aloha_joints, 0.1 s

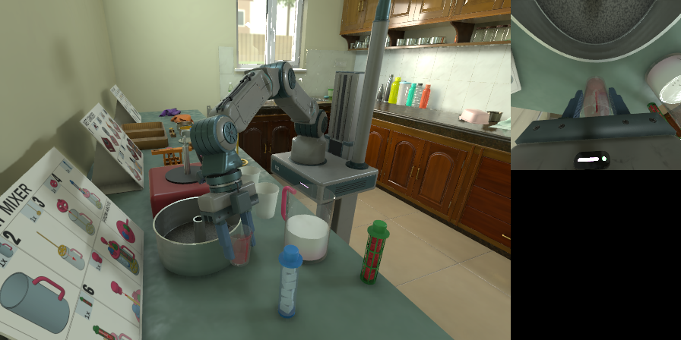R joints -30 56 12 54 7 65 105, 591 462 104, -9 30 -95, -95 -32 -1, 48. Torso joints 505. Base. Camera 769 861 447, -43 -82 -38, -89 46 1
[-0.529, 0.983, 0.216, 0.934, 0.130, 1.130, 1.837, 0.43, 0.505, 0.000, 0.000, 0.000]

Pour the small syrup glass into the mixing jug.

[-0.538, 1.024, 0.184, 0.990, 0.177, 0.970, 1.963, 0.38, 0.505, 0.000, 0.000, 0.001]
